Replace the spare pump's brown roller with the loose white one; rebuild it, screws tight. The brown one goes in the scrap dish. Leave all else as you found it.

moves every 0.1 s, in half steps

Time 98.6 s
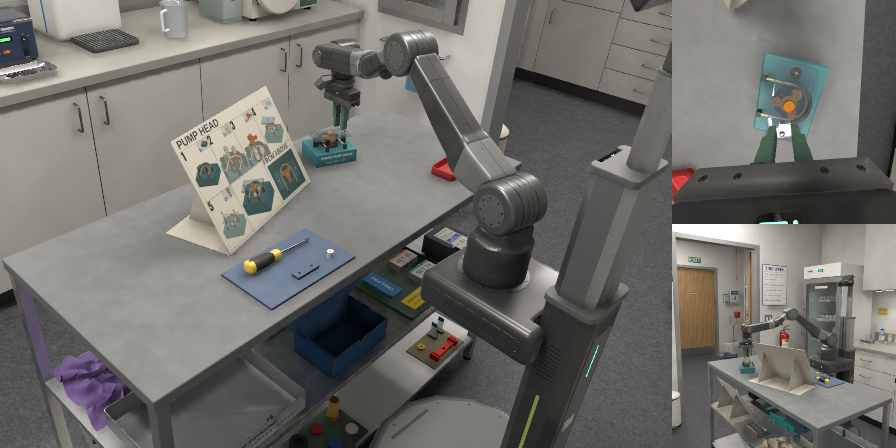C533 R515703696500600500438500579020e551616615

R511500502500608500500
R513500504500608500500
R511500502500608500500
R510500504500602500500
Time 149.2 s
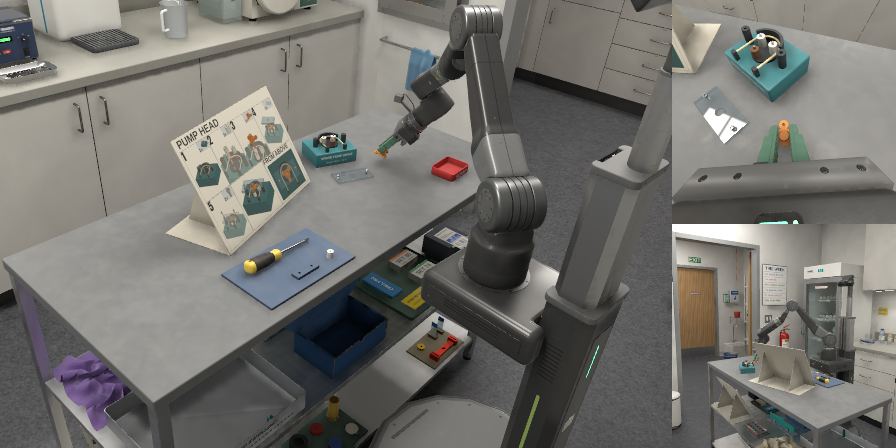C533 R547719688436575516525501597014e588600618

R500550497501500499500
R501526496
hold
R500500497
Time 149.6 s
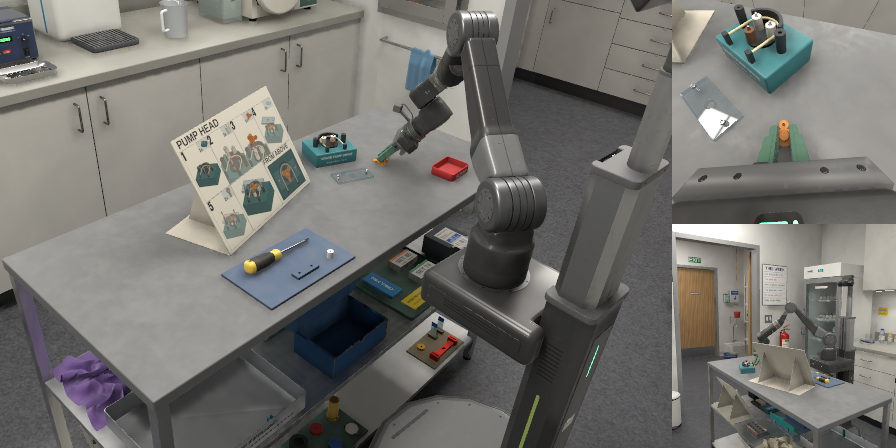C533 R547724688437575517526500597014e587604621

hold
hold
R500498497500500500519
hold
hold
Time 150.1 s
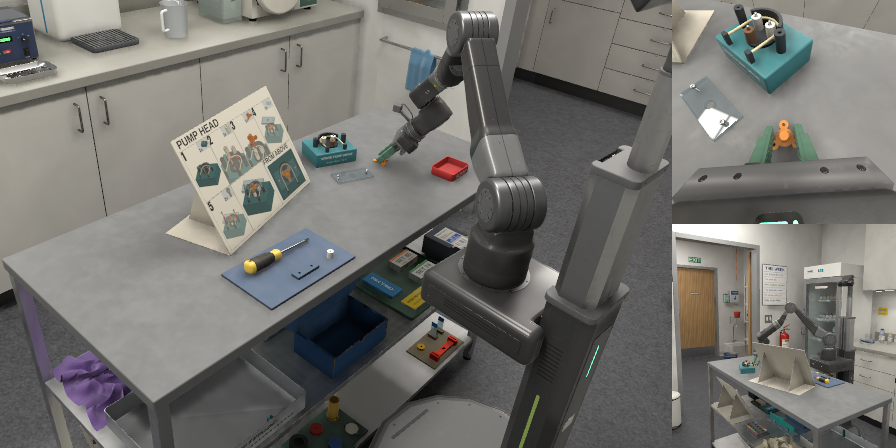C533 R547724688437576517526500597034e587604621

hold
hold
R500488497
R500474497
R500456497
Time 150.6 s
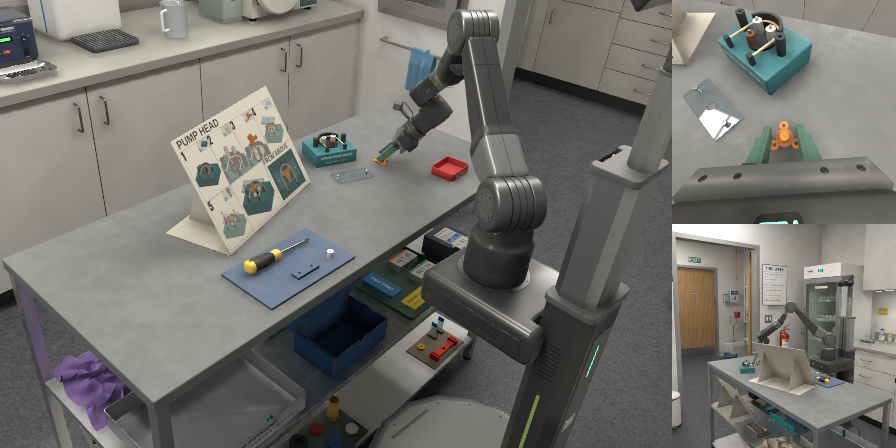C533 R547722688437576517526500597033e587603620

R499442499
R499428499
R493418499500500500489
R470428497500496500500
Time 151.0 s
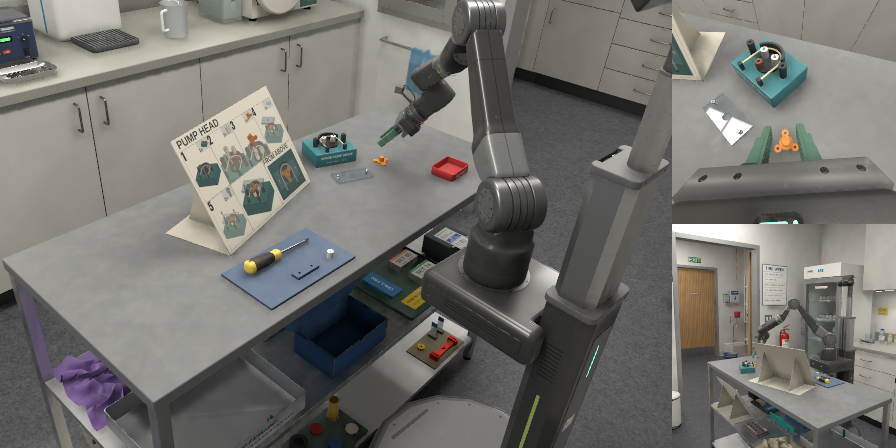C533 R547707688437576517526500597033e588595613

R443448496500492500500
R409472498500486500500
R385488497501484501500
R374498495500482500500
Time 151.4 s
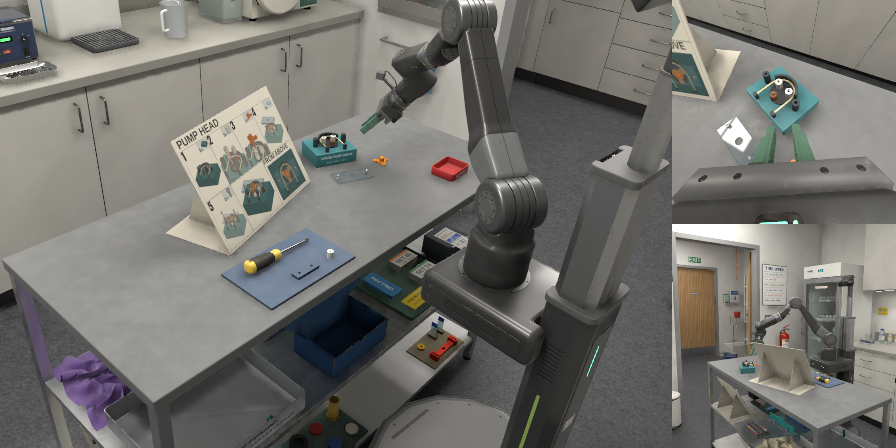C533 R529700688435576511517500599022e579595611

R378500496500482500500
R408506496501486501500
R443514496501492501500
R476510497
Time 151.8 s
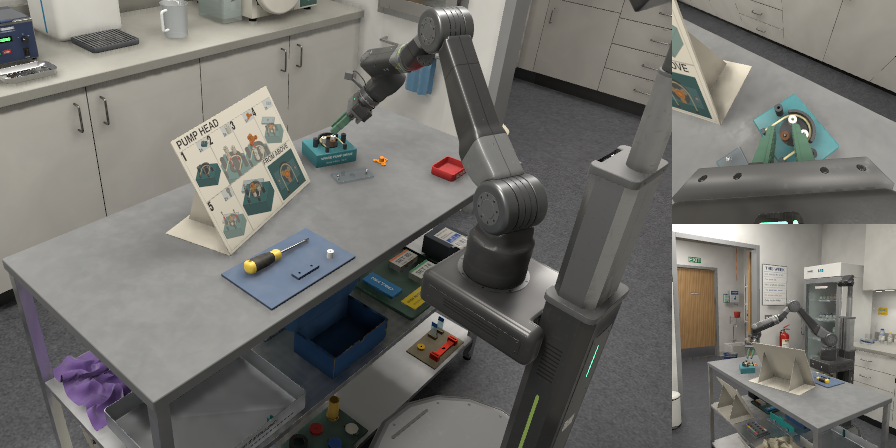C533 R510702688435576504507500600022e569601613

hold
hold
hold
R501510499
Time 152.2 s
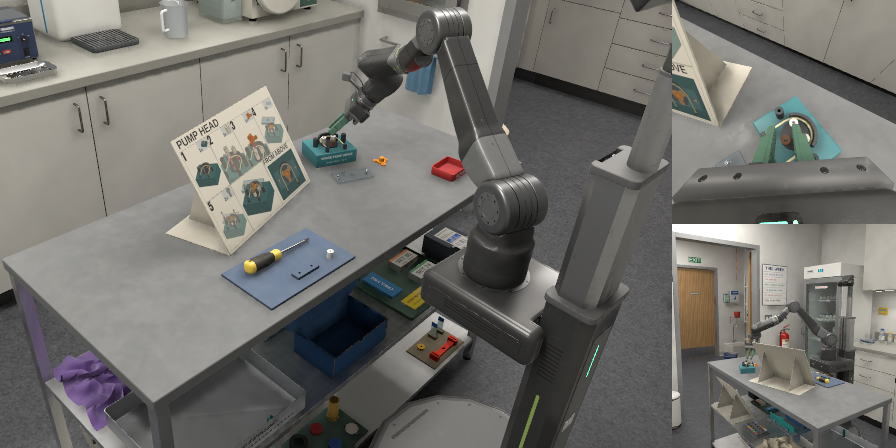C533 R508703688435576504506500600022e568602613

R501522499
R501528499
R501526499
R501524499
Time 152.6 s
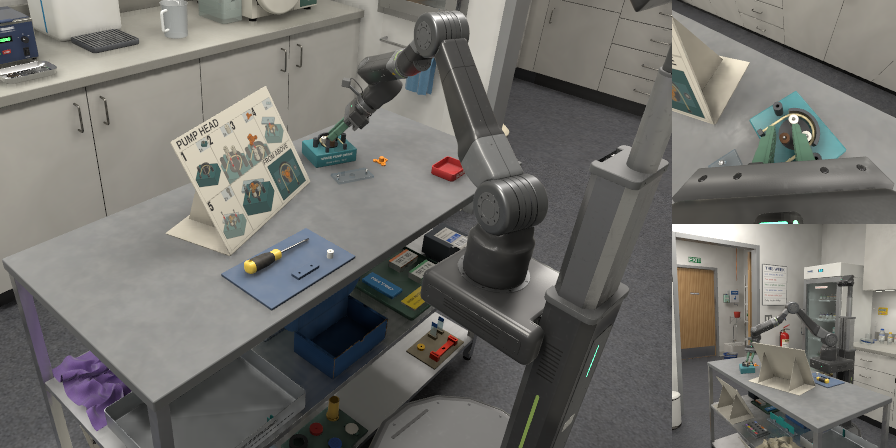C533 R508708688435575504506500600022e568605615

R501520499
R500512497
hold
hold
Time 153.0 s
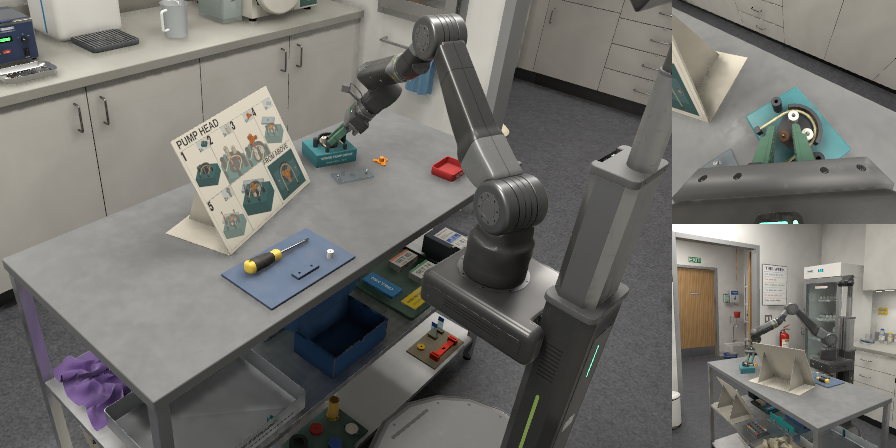C533 R508711688435575504506500600022e567606616

R500496497500500500477
hold
hold
hold
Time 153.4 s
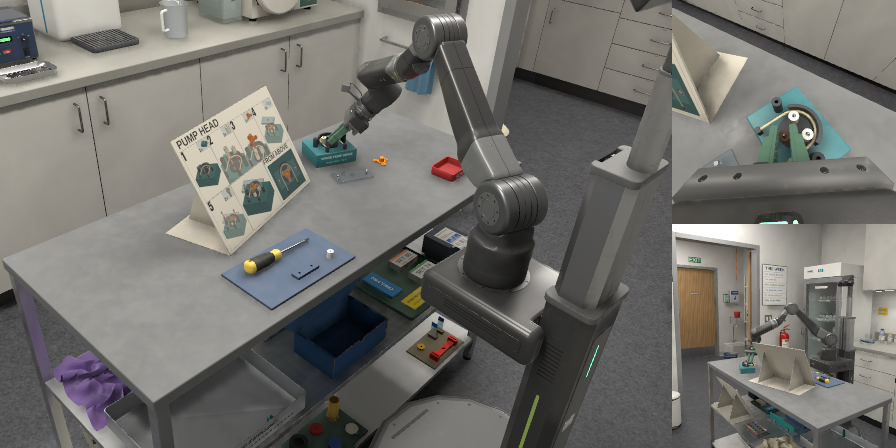C533 R508711688435576504507500600014e567606616

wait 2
R501488499
R501476499
R501464499
R506458497
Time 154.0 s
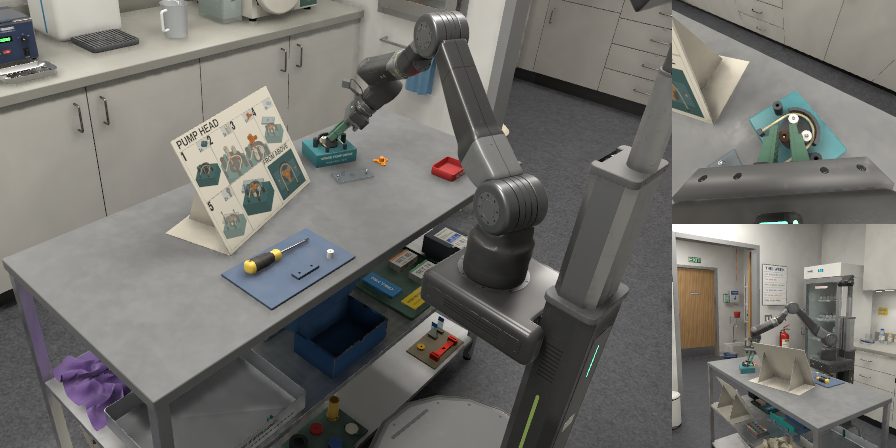C533 R508708688434575504506500600014e568604614

R531464493500506500500
R563474491500510500500
R594488487500514500500
R617500486500518500500
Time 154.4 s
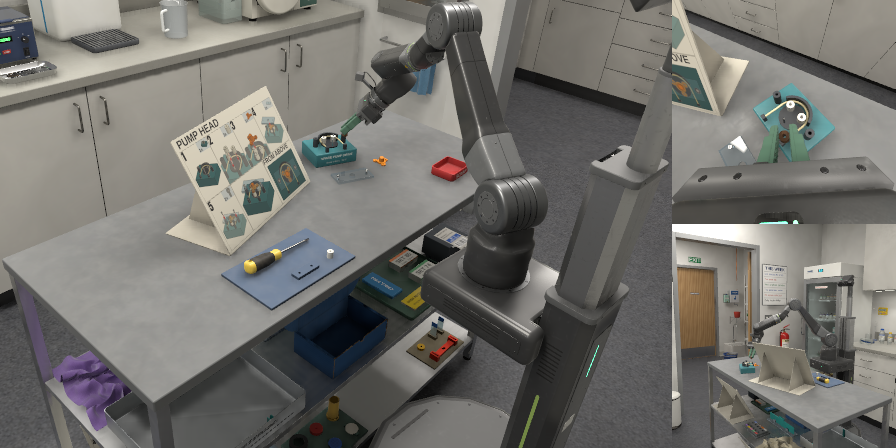C533 R520702687435575509513500599014e575597611

R628504483500520500500
R630504481500520500500
R628504483499520499500
R628504483499520499500
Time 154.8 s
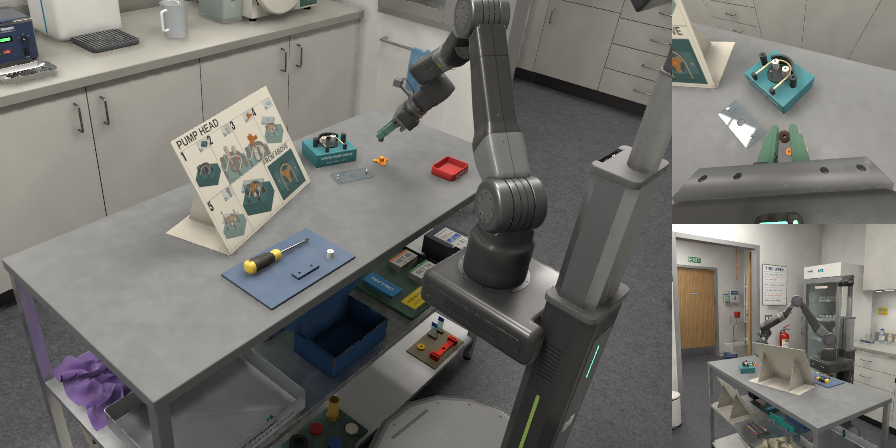C533 R545703684436575517526500596014e589590608

R628504483500522500500
R627506481500522500500
R625512483499520499500
R625516483500520497500
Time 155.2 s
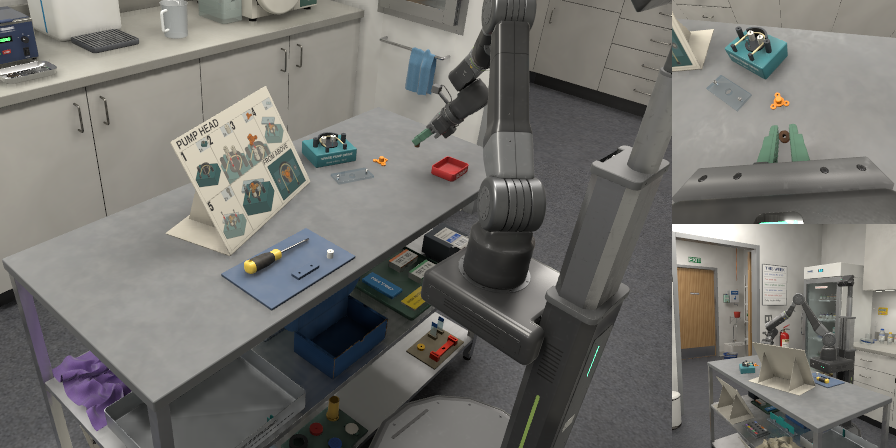C533 R572704680440575527541501591014e603587605

R625518483501520499500
R617520483500518500500
R577528487500512500500
R532530495
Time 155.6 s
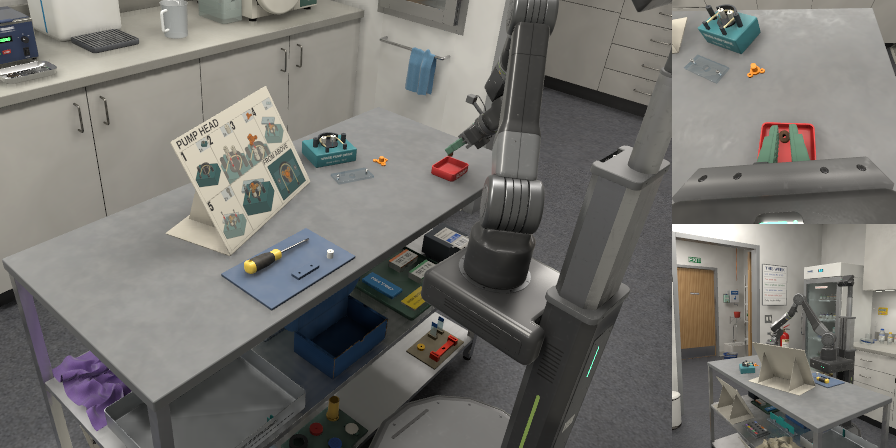C533 R599710677444575535554500584014e615588606

R506520497
hold
hold
R499498499
hold
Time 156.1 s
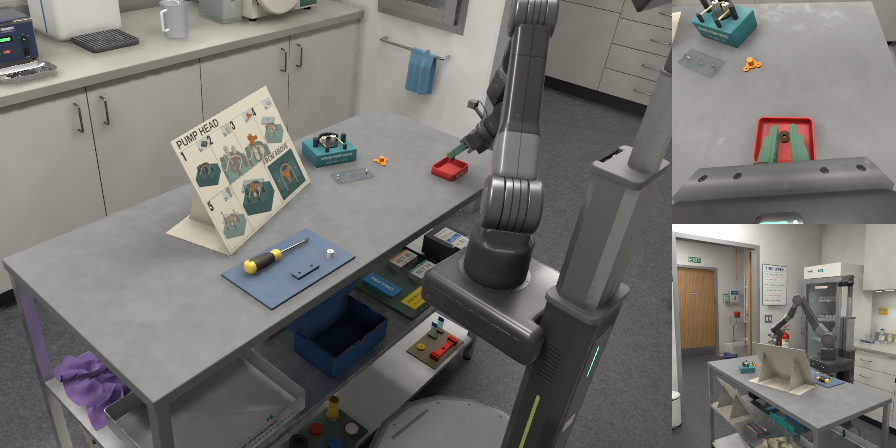C533 R600712677445575536554500584014e615589607

hold
R497500500
hold
hold
hold
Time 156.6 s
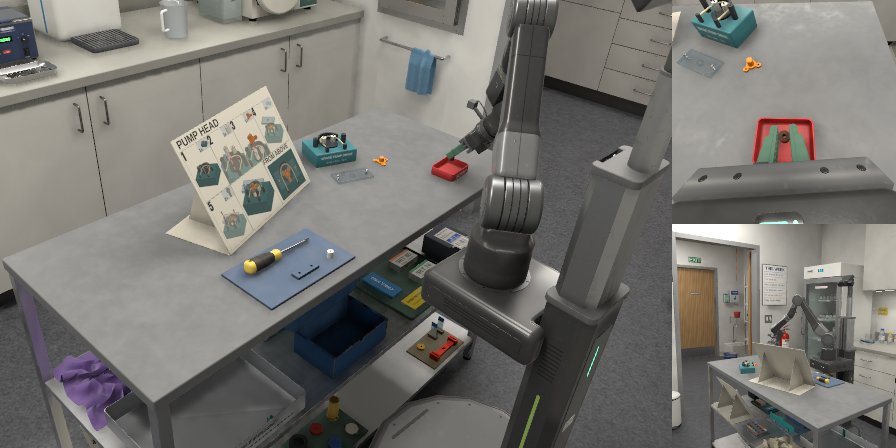C533 R600713677445575536554500584014e615589608

R500508497
R503520497
R503536497
R501542496
